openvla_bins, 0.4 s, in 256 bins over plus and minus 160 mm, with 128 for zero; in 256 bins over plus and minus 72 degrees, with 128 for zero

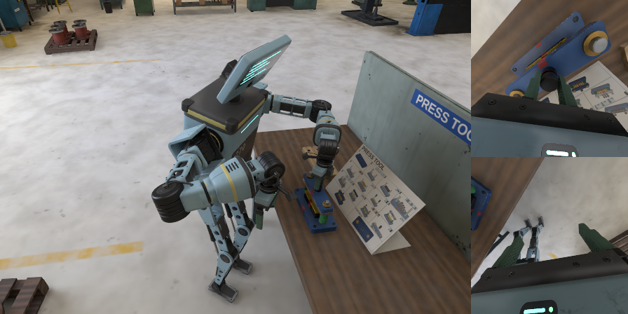R 107 194 1032, 1 80 60, -46 54 -71, 110. L 379 126 1366, 0 80 60, 65 -45 61, 32. Base. Camera 1087, 0 -80 -60

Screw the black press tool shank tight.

128 128 128 128 128 128 255 128 128 128 128 137 134 60 128 128 128
